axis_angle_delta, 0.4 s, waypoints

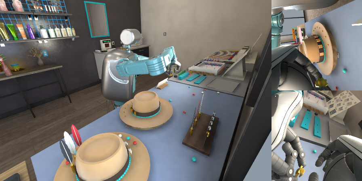R 499 -104 983, -12 18 -98, 89 45 -3, 7, tips 18 31 107, 18 63 108, 6 43 74. L 478 -80 968, 37 -66 -66, 87 50 0, 10, tips 15 -28 124, 16 -63 126, 6 -45 63. Base. Camera 240 -1097 1320, -6 90 -44, 100 4 -6

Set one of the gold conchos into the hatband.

right position: -6.7 -4.9 -0.7; rotation: 0.07 0.82 0.57 19.9; gripper: 0.7; thumb: 0.0 0.0 0.1; index: -0.1 0.0 0.0; middle: 0.0 0.0 0.0
left position: -8.7 -5.7 -4.3; rotation: 0.25 -0.71 -0.66 13.9; gripper: 0.0; thumb: 0.2 -1.6 -0.4; index: 0.2 1.5 -0.4; middle: 0.0 0.0 0.0
base: 0.0 0.0 0.0
